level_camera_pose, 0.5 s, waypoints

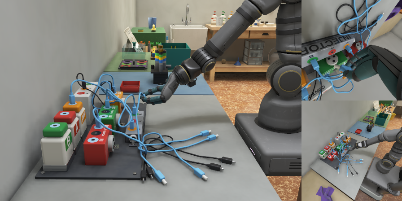R -15 291 864, -90 29 33, -18 45 -88, 10, tips 13 27 105, 19 48 105, 2 50 108. Base. Camera 415, 0 33 94, 100 0 0
R496573466410529533482545412010t500500500i500500500m500500500 B500500500

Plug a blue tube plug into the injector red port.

R501574467421535551493577436000t501513496i499492498m502488495
